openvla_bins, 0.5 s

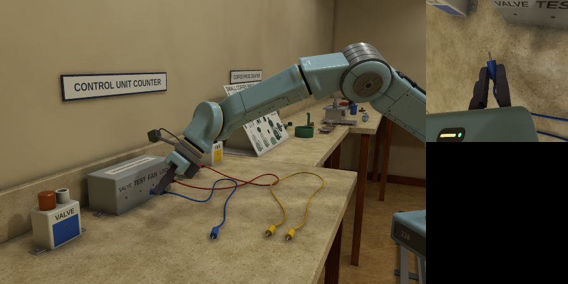R -118 104 796, -62 78 -7, 1 10 99, 12. Camera 336, 0 -98 -21

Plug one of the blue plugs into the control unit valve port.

113 135 144 114 193 147 0
